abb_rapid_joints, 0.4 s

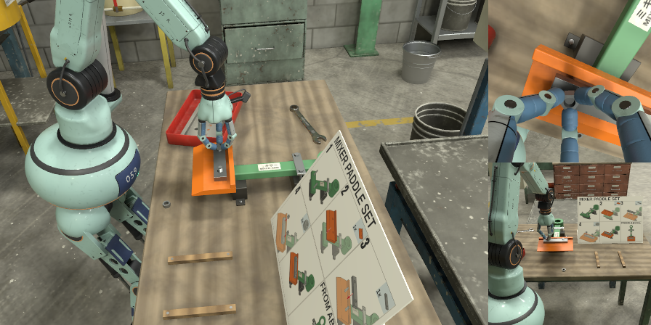R joints 3 8 125 2 39 74, 364 -14 125, 1 1 -100, 21 -98 -1, 14, tips 0 -15 146, 13 7 147, -13 7 146. Torso joints 274. Base. Camera 683 -879 783, -22 75 -62, 97 24 -4
MoveAbsJ [2.6,7.9,124.5,1.6,39.3,74.0], vmax, fine, tool0;
g_MoveTo 13.6;
Set_thumb [0.0,-14.8,146.2];
Set_index [12.9,6.8,146.6];
Set_middle [-12.9,7.5,146.1];
Set_torso [273.9];
Set_base [0.0,0.0,0.0];

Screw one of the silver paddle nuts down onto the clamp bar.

MoveAbsJ [2.3,7.8,124.5,0.9,39.4,125.8], vmax, fine, tool0;
g_MoveTo 0.0;
Set_thumb [0.0,-2.8,140.2];
Set_index [-2.8,-2.1,137.4];
Set_middle [2.0,-1.0,137.0];
